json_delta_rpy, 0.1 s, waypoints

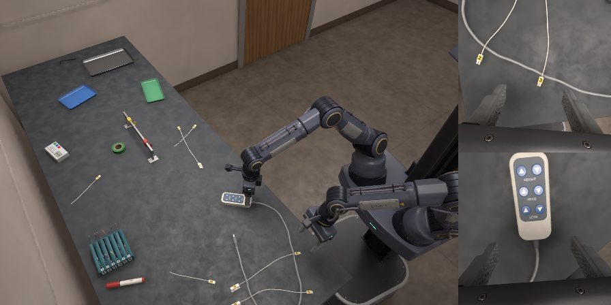R 601 -250 82, 0 -1 -100, -55 -84 0, 90. L 524 50 153, 27 0 -96, 0 -100 0, 70. Base. Camera 996 416 1239, -27 -59 -76, -91 41 0

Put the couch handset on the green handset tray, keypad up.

{"right": {"position": {"x": 0.0, "y": 0.1, "z": 0.3}, "grip": 0.71}, "left": {"position": {"x": 0.4, "y": -1.0, "z": -8.3}, "rotation": {"roll": 0.3, "pitch": 0.6, "yaw": 0.0}, "grip": 0.27}}
